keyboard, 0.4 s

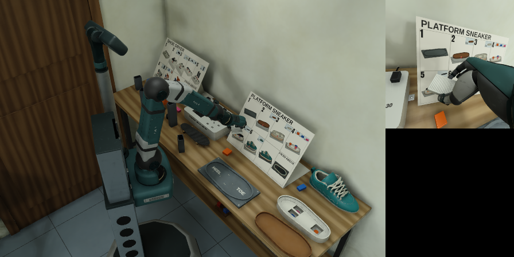R 193 1212 1403, 0 90 43, 100 0 2, 31, tips 15 15 124, 15 76 125, 6 45 63. Base. Camera 1370, -1 66 76, 100 2 0

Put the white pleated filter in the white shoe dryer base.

> a63 f21 w88 q13 x16
